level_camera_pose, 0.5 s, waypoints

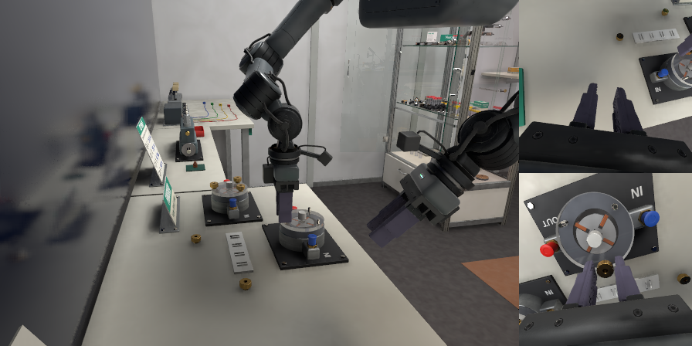R 51 368 787, 0 100 -1, 8 -1 -100, 29. L 190 293 554, -66 74 11, 17 1 99, 26. Base. Camera 1299, 0 33 95, 100 1 0
R513592447500600499508499400029 L547573389434574511517501599026 B500500500

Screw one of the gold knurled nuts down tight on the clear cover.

R513591447500600500556500417029
